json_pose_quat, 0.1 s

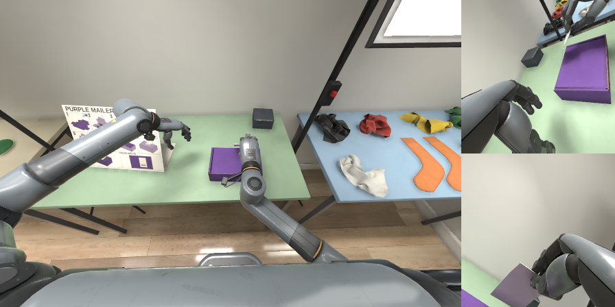R 543 -68 187, 78 -4 -62, 62 -3 78, 0, tips 16 41 122, 24 52 124, 6 53 125, -13 48 120. L 573 207 174, -1 0 -100, -67 74 1, 60, tips 17 -9 124, 27 -85 125, 6 -85 124, -16 -86 121. Base. Head -1 52. Camera 125 -2 662, 62 -2 -79, -2 -100 0
{"right": {"position": [0.543, -0.068, 0.187], "rotation": [0.314, 0.653, 0.621, 0.298], "gripper": 0.000, "thumb": [0.016, 0.041, 0.122], "index": [0.024, 0.052, 0.124], "middle": [0.006, 0.053, 0.125], "ring": [-0.013, 0.048, 0.120]}, "left": {"position": [0.573, 0.207, 0.174], "rotation": [0.002, 0.358, -0.934, -0.002], "gripper": 0.060, "thumb": [0.017, -0.009, 0.124], "index": [0.027, -0.085, 0.125], "middle": [0.006, -0.085, 0.124], "ring": [-0.016, -0.086, 0.121]}, "base": [0.000, 0.000, 0.000], "head": [-0.024, 0.908]}

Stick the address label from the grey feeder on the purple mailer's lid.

{"right": {"position": [0.524, -0.055, 0.185], "rotation": [0.316, 0.651, 0.621, 0.300], "thumb": [0.019, 0.055, 0.117], "index": [0.023, 0.042, 0.120], "middle": [0.006, 0.047, 0.121]}, "left": {"index": [0.027, -0.084, 0.125], "ring": [-0.016, -0.085, 0.121]}, "head": [-0.027, 0.908]}
